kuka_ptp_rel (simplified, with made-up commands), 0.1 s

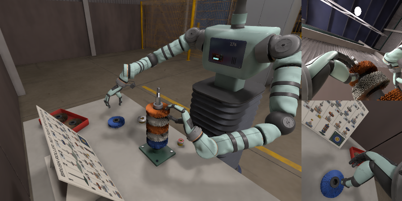R joints 44 49 -36 87 55 -83 78, 595 -312 144, 0 0 -100, 96 -29 0, 47, tips 13 10 104, 20 69 106, 5 68 105. L joints 35 27 -40 69 -13 70 22, 519 38 240, 37 -93 0, 0 0 -100, 17, tips 12 -25 103, 19 -55 105, 5 -55 104. Torso joints 262. Base. Camera 914 438 585, -54 -70 -46, -79 61 0

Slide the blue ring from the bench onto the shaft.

R: PTP_REL {A1 -0.13, A2 -1.25, A3 -0.61, A4 -4.20, A5 -2.23, A6 3.83, A7 -1.89}
R: GRIP(46.5)
L: GRIP(2.8)
